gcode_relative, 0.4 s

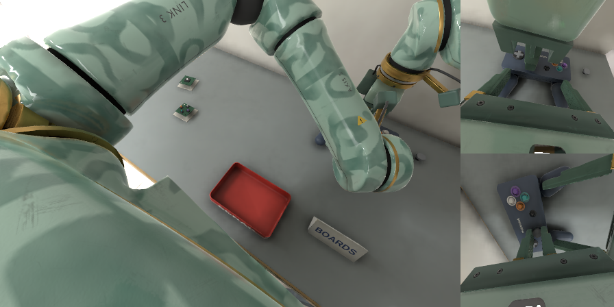R 572 30 51, 0 0 -100, -100 -8 0, 16. L 534 8 42, 80 6 -60, 8 -100 0, 103. Base. Head 42 58. Camera 148 47 398, 39 35 -85, 67 -74 0

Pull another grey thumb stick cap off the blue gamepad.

T1 G91 G1 X-0.6 Y0.2 Z11.1 A-0.1 B0.1 C0.0 S0.4
T2 G91 G1 X0.0 Y0.0 Z0.0 A0.0 B0.0 C0.0 S103.0
